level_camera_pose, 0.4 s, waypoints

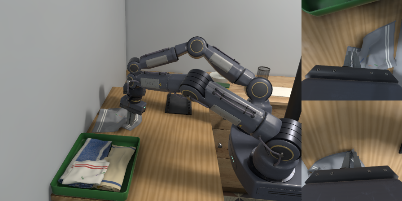R -69 684 1275, 0 100 0, 99 0 -13, 9. L -80 670 1086, -14 99 7, -89 -16 43, 5. Base. Camera 706, 1 46 89, 100 -2 0
R483671569500600500599500487009 L480667522486599507411484543005 B500500500

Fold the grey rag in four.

R483671569500600500599500487006 L480671522486599507411484543007
